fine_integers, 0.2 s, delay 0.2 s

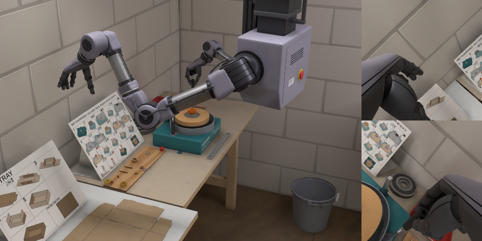R 625 -422 271, 2 4 -100, 93 37 3, 8, tips 15 35 124, 22 60 126, 5 57 125, -12 43 56, -28 40 51. L 593 425 527, 0 0 -100, -100 0 0, 96, tips 15 12 123, 26 -105 124, 5 -106 125, -16 -106 122, -40 -102 103. Base. Camera -682 1638 1202, 51 -75 -43, -83 -56 -1
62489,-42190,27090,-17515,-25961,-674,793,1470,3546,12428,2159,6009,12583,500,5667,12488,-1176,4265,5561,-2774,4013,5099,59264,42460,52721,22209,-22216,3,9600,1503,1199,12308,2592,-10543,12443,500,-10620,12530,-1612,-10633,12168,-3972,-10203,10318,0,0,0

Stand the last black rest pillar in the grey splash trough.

62410,-42258,25921,-17502,-25944,-1063,0,1889,6325,11239,2059,4208,11883,500,4719,12044,-1158,4210,5612,-2734,3945,5146,59273,42468,52732,22214,-22216,1,9600,1500,1197,12309,2592,-10543,12444,500,-10619,12530,-1612,-10633,12168,-3972,-10202,10318,-15,20,5
